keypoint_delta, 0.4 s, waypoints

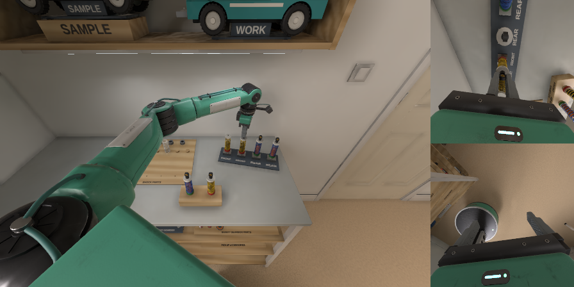R 550 513 6, 0 100 0, 86 0 -51, 110. L 142 496 633, -1 100 0, -32 -1 -95, 15. Base. Head 31 41. Camera 658, 0 66 75, 100 0 0

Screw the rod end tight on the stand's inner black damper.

R500500500500500500500500500 L499500500502500517503500483 B500500500 E499500
